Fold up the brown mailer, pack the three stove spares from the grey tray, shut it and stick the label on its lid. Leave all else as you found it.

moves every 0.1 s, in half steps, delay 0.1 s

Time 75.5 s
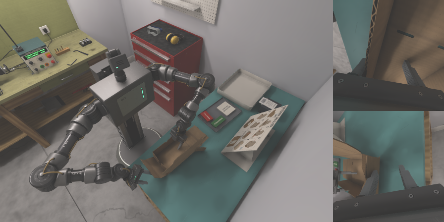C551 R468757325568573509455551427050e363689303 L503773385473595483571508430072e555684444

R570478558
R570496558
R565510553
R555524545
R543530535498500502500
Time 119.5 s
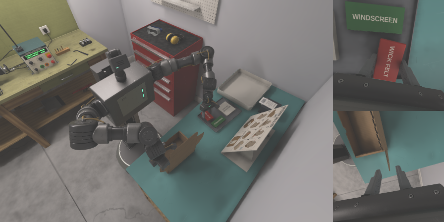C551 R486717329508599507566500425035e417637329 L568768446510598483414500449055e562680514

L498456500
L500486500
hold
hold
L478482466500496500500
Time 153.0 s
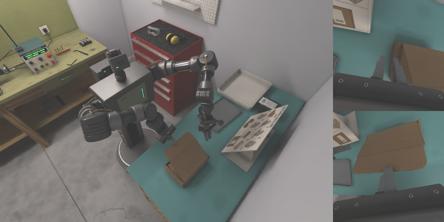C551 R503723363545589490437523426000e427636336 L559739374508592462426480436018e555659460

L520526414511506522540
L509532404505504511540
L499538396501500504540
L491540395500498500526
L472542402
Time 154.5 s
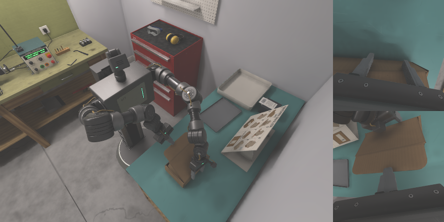C551 R501729365550586486439523425000e430638336 L537762330498594465426475437069e530682415

R510572490490500492500 L498522502500502500500
R518570482490502492500
R520562479492502492500 L499522504502502500500
R520552479492500492500 L497516503500500498500
R520544479492500494500 L497514503
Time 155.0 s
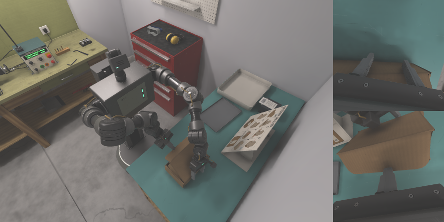C551 R503746363556581480440522423000e441649337 L538764330499593463425475438070e531683416

R521534477495500495500 L497514503500500498500e503498503
R523526476 L498514500498500498500
R520516479
R515508484e502506498 L500512502500502498500
Re500498502
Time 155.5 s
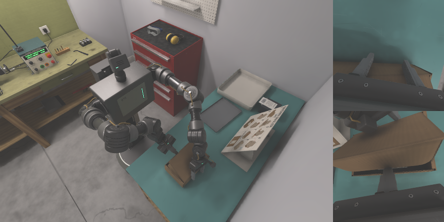C551 R507751359557579478440521423000e443656334 L538765330500592462425474439070e532682417

hold
hold
L504514499500498498500
L508516498497498497500
L509520496494498493500
L511524493494498491500
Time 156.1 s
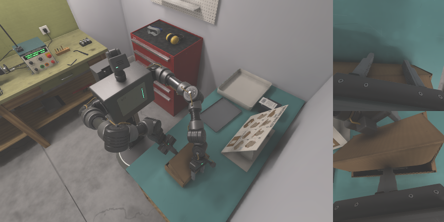C551 R508751358557579478441521422000e443655334 L538765330501592461426475438070e532683416

R502498498500498500500 L510524492492500490500
R498490498500498502500 L510522492490500490500
R488470509504500509500 L507520494490500492500
R481448517508502519500
R489436505512504524500
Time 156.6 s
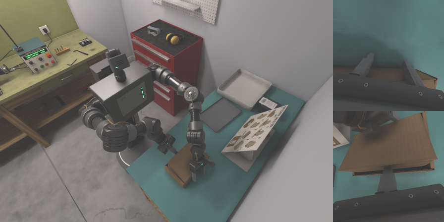C551 R506748360554581479440520423000e440650335 L540768328508589456425476439070e533684417

R501438487512506526500
R522462462511504522500
R538496450509502514500 L503512497498502498500
R538534452e514532489
R527556465501500504500
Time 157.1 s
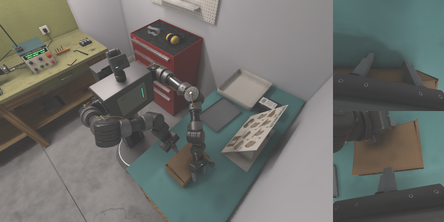C551 R508738355540591485435516426000e436647334 L540768328508589456425476439069e533685417

R513558483
R503548495 L504504499498500498471
R498540502 L507466503
R497536503 L514422507497504497500
R497530503 L527398527499514488500
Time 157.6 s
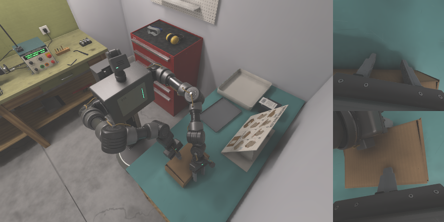C551 R511750350538591486435516426000e440655332 L541767328508589456425476439053e534684418

R498522502 L538404551503526479500
R498516500 L546418570506538470500
R500512500 L551428579508546463500
R500508500 L548436586512550460500e523416573
R500502500 L545442592513550458500e517418576
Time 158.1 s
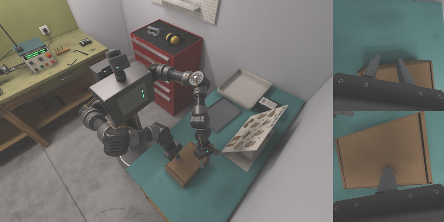C551 R511755351538591485435516426000e442658332 L550745340514588455409494458041e540664431

R498494500 L541450599514550460500e523434583
R496482499 L536458605516550460500e526450588
R481456490502500502500 L522462608518548461500e526462590
R463434480505500505535 L508462609520548461500e520464588
R437428475509500512500 L485462608520548461500e510460582
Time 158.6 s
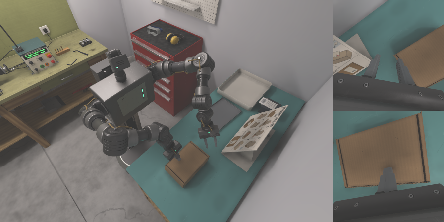C551 R509750350538592486435516426000e436653330 L559732368527586457406533505041e547647456

R421436477514500517500 L468464606522548460500e506464574
R412446481515498519500 L457468602524546462500e496464562
R410450481515498519500 L455470600525544464500e484458555
R408452482515498521500 L453470601522538468500e475450553
R412452483515500519500 L454472594517530476500e475452551
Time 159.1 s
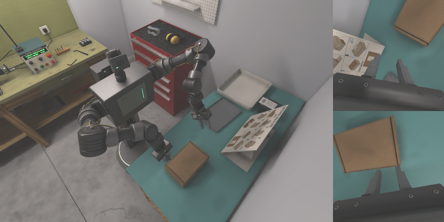C551 R492737345526596495433515427035e421645325 L552724391537583459428554543041e547639470

R441468491511500514500 L467482565511516487500
hold
R498500498
hold
L502502500500500500500
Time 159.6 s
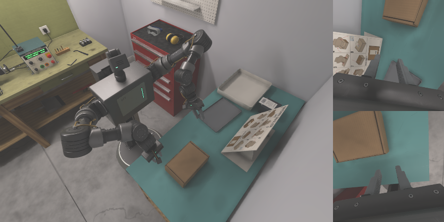C551 R480730342517598503432514428035e411641323 L546721404541582460441557557041e543633477

L496498501
hold
hold
hold
B500500495
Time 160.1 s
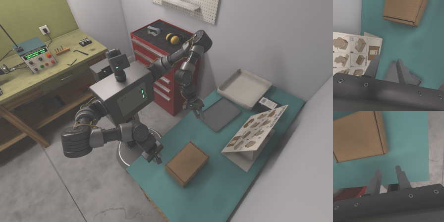C551 R480730343517598503432514428035e411641323 L545720404541582460441558557041e543633477

B500500487
B500500477
B500500468
B500500459
R498500498 L500500498 B500500451
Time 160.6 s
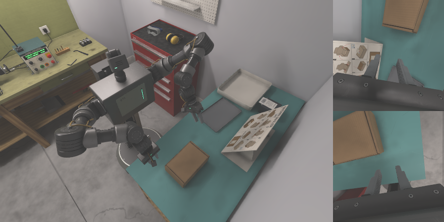C551 R471730338517598501427514433035e398641324 L541721394538582457446557561041e545633464

B500500444
L498498498 B500500437
R498500498 B500500433
B500500427
R498500500 B500500422
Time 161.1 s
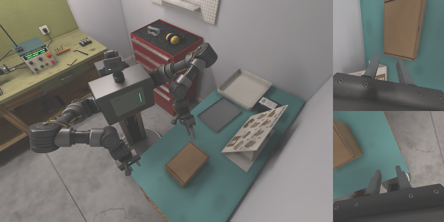C551 R446730329517598498415514449035e375641329 L526720369529582450459557571041e544633440

L498500500 B500500420
B500500419
L498500500 B500500418
B500500418
R498500500 B500500421
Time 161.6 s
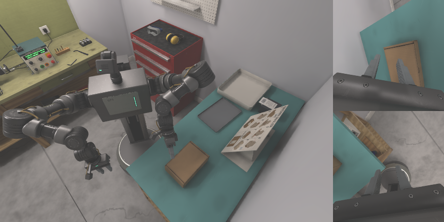C551 R407730325516598493404514477035e339641346 L496721340512582444482557580041e534633402

B500500424
B500500428
B500500431
B500500438
R502500500 B500500446
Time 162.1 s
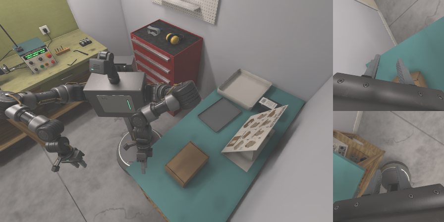C551 R371730332513598489401514505035e311641372 L460721321496582443505557582041e514633370

L504500501 B500500452
B500500460
B500500469
B500500478
R502498500 B500500488
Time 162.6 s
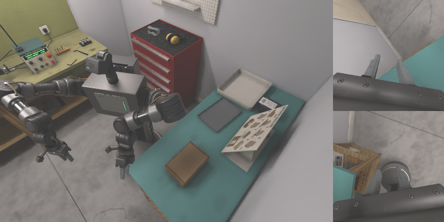C551 R351730341511598487403514522035e299641390 L437721315487582444519557580041e499633355

R504498499 L504500499 B498500496
B489500500
B474500501
B460500501
B450500500
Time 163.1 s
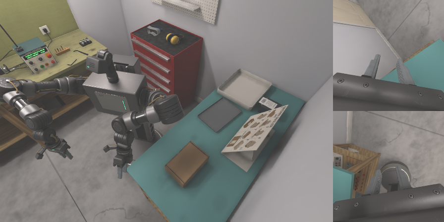C551 R351731348511599487404514524035e301641402 L436722321486582445521557580041e500633363

B444500500
R500500502 B442500500
L500502498 B445500500
B451500500
B463500500
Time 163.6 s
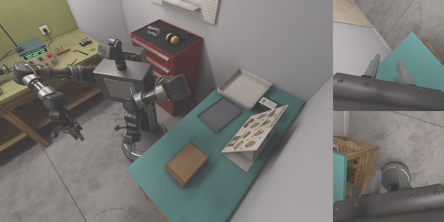C551 R358730376511598486404514524035e307641426 L443721348485582444521557579041e506633386

B476500500
B492500502
B501500508
B504500520
R502500498 L502502498 B504500533
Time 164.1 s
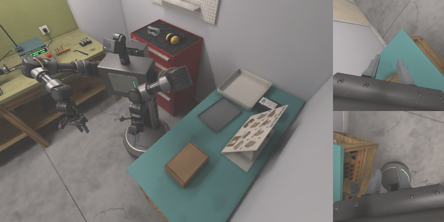C551 R362730384511598486403514522035e311641432 L448721359486582444520557580041e511633399

L507496505 B505500544
R507496503 B506500554
B508500563
B509500569
L502502498 B510501574
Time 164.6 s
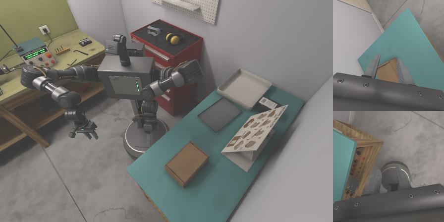C551 R382730373513598488401514506035e322641413 L471720362496582443506558582041e526633411

B510501577
R503498503 B509501576
B509501575
B509501573
L498500500 B508501567
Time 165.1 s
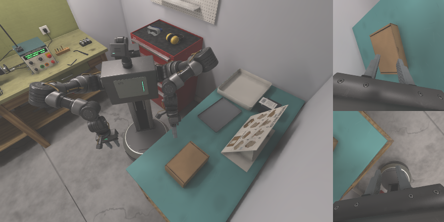C551 R418730360516598493404514478035e350641382 L507721375512582444483557580041e546633437

B507500557
B506500549
B505500539
L496498499 B504500528
R496500499 B502500515
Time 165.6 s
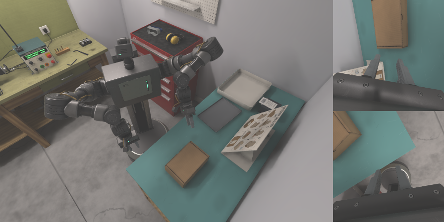C551 R448730358517598496411514457035e378641364 L531721392524582448466557574041e556633462

L497500497
hold
hold
hold
hold
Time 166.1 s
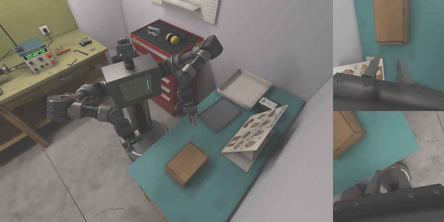C551 R449730358517598497411514456035e378641364 L532720393525582448465557574041e556633462

L538504524500498500500
L573506549498494498500
L596510564497492497500
L601510567497492497500e577560597
L599510566498494498500
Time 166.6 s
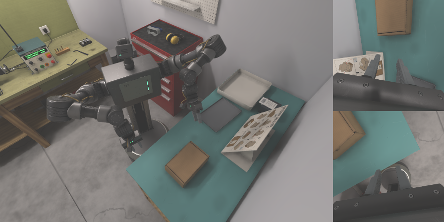C551 R449730358517598497411514456035e378641364 L544722400527581448463559572041e565638473

L596510564498492498500
L596510562497492497500
L594510563497492497500
L596510564497492497500e531580612
L599510566497492497500e521584610
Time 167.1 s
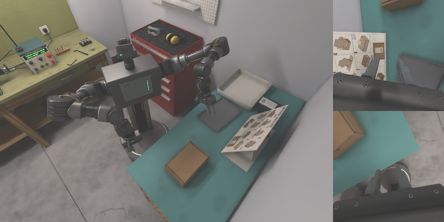C551 R449730358517598497411514456035e378641364 L570725418532579448460561568041e581660506

L598510564497492497500
L596510564497492497500
L596510564497492497500
L596508562497492497500
L598510564497492497500
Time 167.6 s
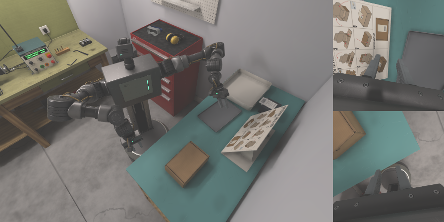C551 R449730358517598497411514456035e378641364 L594727434537577448457564564041e582684529

L598510564497492497500
L596510564497492497500e482566549
L596508562497492497500e481542545
L598508564497492497500e479526544
L599508566497492497500e480516539
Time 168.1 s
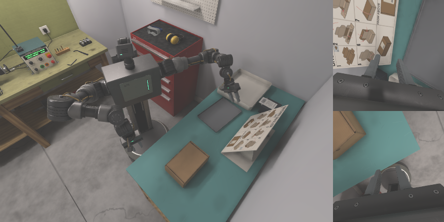C551 R450730358517598497411514456035e378641363 L615729448541575448455566560041e579698539

L598504562497492495500e485512526
L593506559497492495500e487506523
L569504544497494497500e490488521
L539502526498496498500e492470520
Re498500500 L521498512e493460514
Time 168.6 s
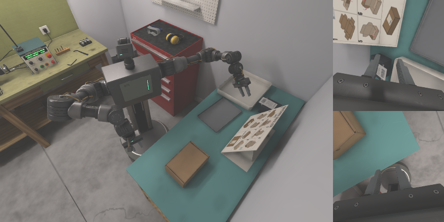C551 R450730358517598497411514456035e378641364 L639732464545573449453568556041e574698547

Re500500500 L518498508e494460512
Re500500500 L518500508500498498500e494462510
L519502510e494466508
L519502510e494470508
L519500510498498500500e495470503
